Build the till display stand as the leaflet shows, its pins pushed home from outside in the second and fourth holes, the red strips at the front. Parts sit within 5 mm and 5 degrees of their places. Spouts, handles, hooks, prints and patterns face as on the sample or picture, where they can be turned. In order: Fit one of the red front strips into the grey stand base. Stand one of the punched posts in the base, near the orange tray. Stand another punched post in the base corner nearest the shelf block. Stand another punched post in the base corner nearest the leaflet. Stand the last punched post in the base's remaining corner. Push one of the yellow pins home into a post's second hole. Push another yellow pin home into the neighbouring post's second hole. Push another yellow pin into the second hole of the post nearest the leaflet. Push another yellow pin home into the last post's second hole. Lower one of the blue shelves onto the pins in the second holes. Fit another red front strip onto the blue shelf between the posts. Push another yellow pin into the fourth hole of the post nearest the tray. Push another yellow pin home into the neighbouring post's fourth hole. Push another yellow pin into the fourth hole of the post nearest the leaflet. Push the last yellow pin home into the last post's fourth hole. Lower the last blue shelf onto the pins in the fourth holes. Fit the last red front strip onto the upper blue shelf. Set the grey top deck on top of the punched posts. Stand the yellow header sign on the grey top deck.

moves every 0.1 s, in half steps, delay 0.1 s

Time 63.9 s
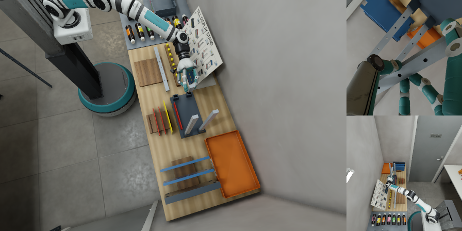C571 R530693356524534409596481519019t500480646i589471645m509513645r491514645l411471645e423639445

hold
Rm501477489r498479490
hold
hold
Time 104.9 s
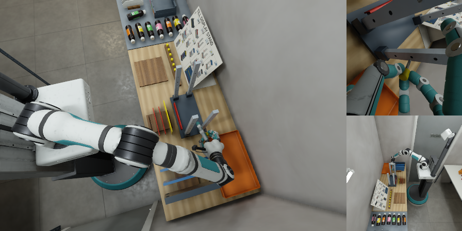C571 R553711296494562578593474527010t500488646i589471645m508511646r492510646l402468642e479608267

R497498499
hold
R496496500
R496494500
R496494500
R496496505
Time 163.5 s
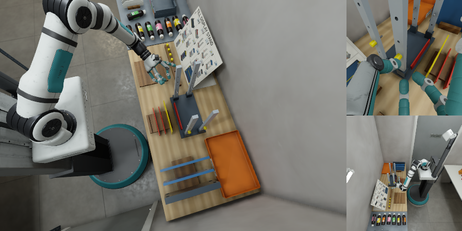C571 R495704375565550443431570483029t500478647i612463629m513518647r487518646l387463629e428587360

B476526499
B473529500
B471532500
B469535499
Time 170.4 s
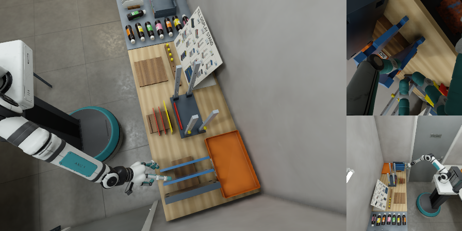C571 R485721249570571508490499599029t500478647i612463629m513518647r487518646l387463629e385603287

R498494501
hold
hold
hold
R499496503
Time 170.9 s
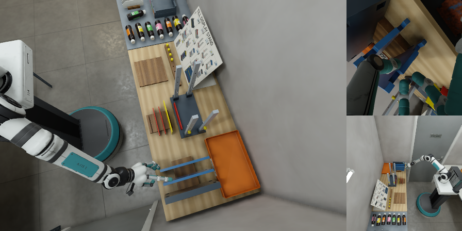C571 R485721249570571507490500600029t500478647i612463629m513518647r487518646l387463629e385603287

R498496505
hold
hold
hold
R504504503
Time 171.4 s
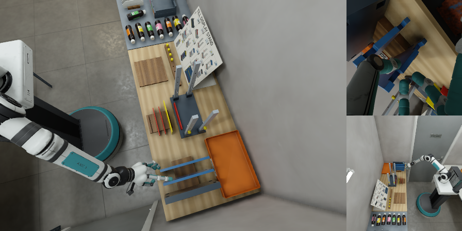C571 R486721249570571507490500600029t500478647i612463629m513518647r487518646l387463629e385603287

R509510504
R518518508
R525524509
R528530510500502500500
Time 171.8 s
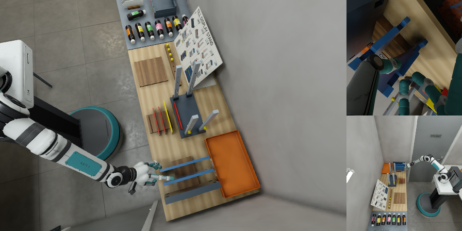C571 R488723250570571507490500600029t500478647i612463629m513518647r487518646l387463629e386606287

R528530510t500503500m499499500r501499500
R523522508t500506500m497496500r503497500
R514512504
R504502503499500498500t500506500m497496500r503496500
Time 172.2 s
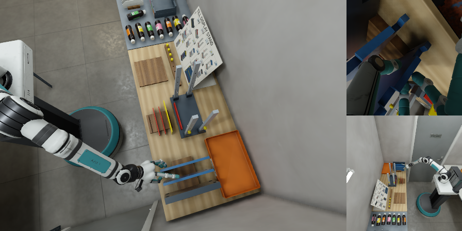C571 R494730252570571507491500600025t500481647i612463629m512517647r487517647l387463629e389614289

Rt500506500m497496500r503496500
Rt500506500m497496500r503496500
Rt500501500m496495500r503496500
R499498503t500500499m496495500r500500499
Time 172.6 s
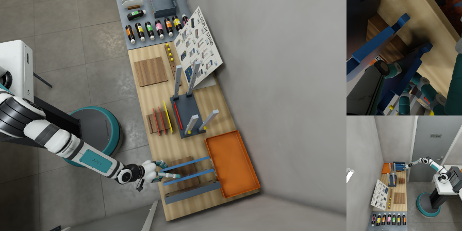C571 R495731252570571506491500600014t500487648i612463629m509512647r491514647l387463629e390615289

R499496503t500506497m498498498r501497498l500500501
R498486501500498500500t500510495i497501503m498497496r502495497l502501502
R498470501500496500500t500513494i494502505m497494495r504493497l506502505
R498450501501492497500i494502505r504492496l506502505
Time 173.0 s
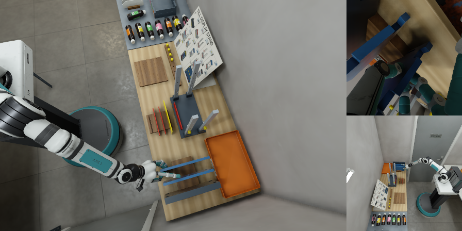C571 R495730252570571507490500600012t500487647i612463630m507511647r492513647l387463629e390615289

R500434500501490493500i494502505m497492496l506502505
R504430500501490486500i494502505l506502505
R511432503503490480500i494502504r502492496l506502505
R516434505505490475500i494502504l506502504
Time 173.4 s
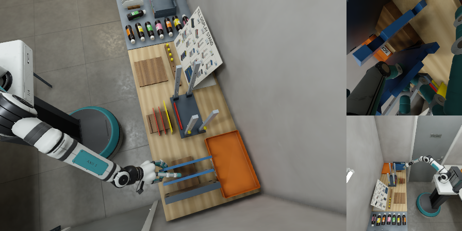C571 R496718252573567512484500599010t500488647i605466636m507511647r493512647l395466635e388608288

R522434507506490472500i494502504l506502504
R524436507505492475500i493502504l507502504
R527436508505494479500i493502504r501492496l507502504
R530436509505494484500i493502504l507502504
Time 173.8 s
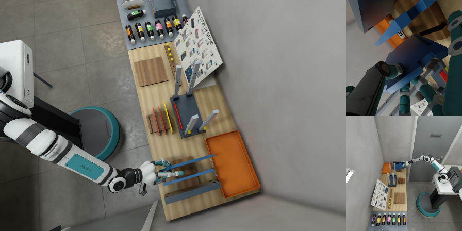C571 R502705254583552519477500597010t500488647i597468641m507511647r493512646l402468640e386606287

R531438511503496489500i494502503m498492496l506502503
R531438511502498492500
R528436510501498493500
R527434508501498493500
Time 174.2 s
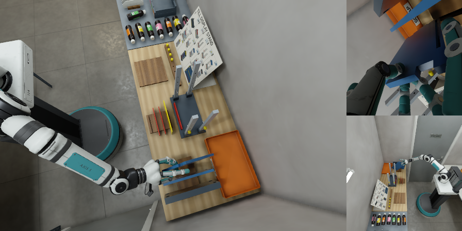C571 R509691255587544523474500597010t500488648i590471645m507511646r493512646l410471644e386604289

R525438509502500495500
R520452508m498491496r501494498
R512466505501500497500
R504480503
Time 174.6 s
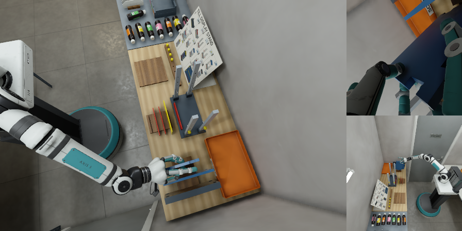C571 R515680257588541524474500597010t500488648i589471645m507511647r492511646l410471645e387601291

hold
R496496502499500498500
hold
hold
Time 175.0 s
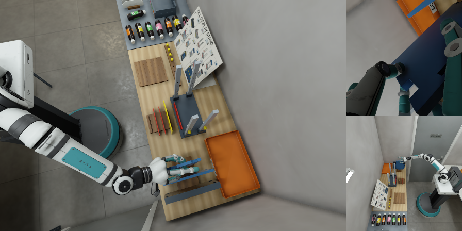C571 R516678257588541524474500596010t500488648i589471645m508511647r493512647l410471645e387601291

hold
hold
hold
Rm498491495r500493496
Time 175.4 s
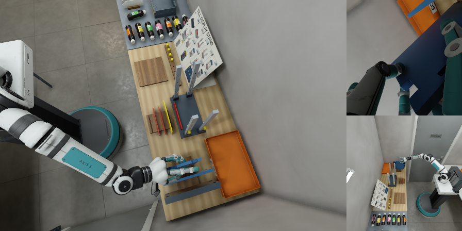C571 R516678257588540524474500596010t500488648i589471645m508511647r493512647l410471645e387601291

hold
hold
R492494511t500518489i503499499m495486492r503489494l498499499
R487494523500500500500t500527480i504499498m490480485r508482488l497499499
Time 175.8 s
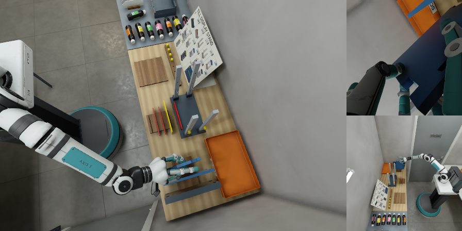C571 R516678257588540524474500596010t500488648i589471645m508510646r493511646l410471645e387601291

R482492539501500502500t500530477i502500499m488478483r510480486l499500500
R477494551501502502500i499501500r509480486
R476494556i498501501l502501501
R476496556499500503500l502501501
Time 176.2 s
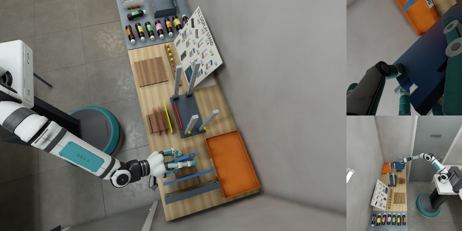C571 R512677266588541523475499597008t500489647i591471644m508510646r494511645l409470644e385592296

R479502550
R481510542501500502500
R484518534
R487520527
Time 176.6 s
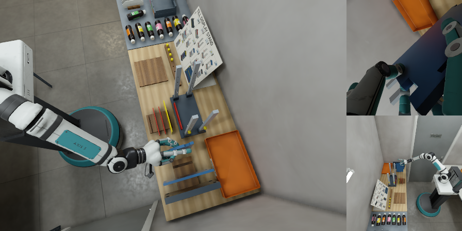C571 R509679275587543523475499597008t500489647i590471645m507510646r494511645l410471645e385587299

R489516517500500500500t501529478i499500501m489477483r507480487l501500500
R492510511
hold
R497498504
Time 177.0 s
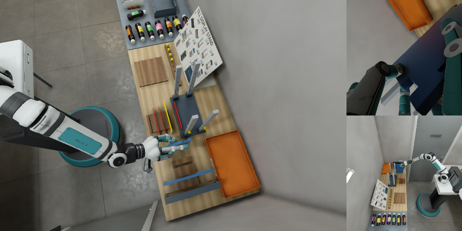C571 R507683279587543523475498597008t500489647i590471645m507510646r494511645l411471645e386587300

R496496502500500500500
hold
hold
R498500501501502502500
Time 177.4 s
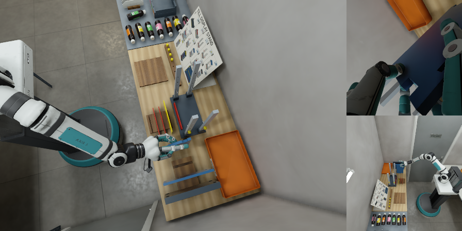C571 R507684279587543523475498597008t500489647i589471645m507510646r494511645l411471645e386588300

R498504501501504502500
R499512503501506502500
R499518503502508504500t501529477m490477483r506480487
R497520504
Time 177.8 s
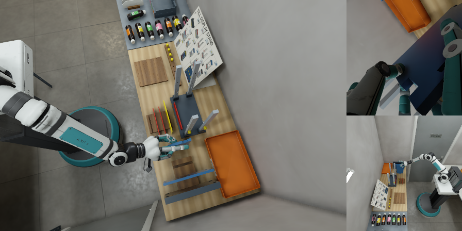C571 R507686279587545521478497598008t500489647i589471646m508510646r494511645l411471645e387589301

R496518502t501523484m491483488r506486491
R497512499t500508496m497494497r502495498
Rt500499500m501500500r500501500
Rm501500500
